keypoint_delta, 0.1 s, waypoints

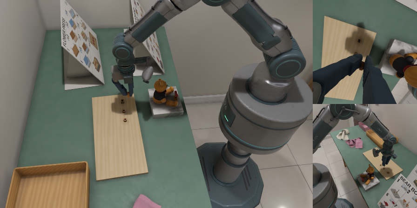R -72 854 771, 6 100 0, 98 -6 19, 8. Base. Camera 970, 4 77 64, 100 -5 0

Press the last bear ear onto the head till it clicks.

R564433541512500505496500502 B501501500
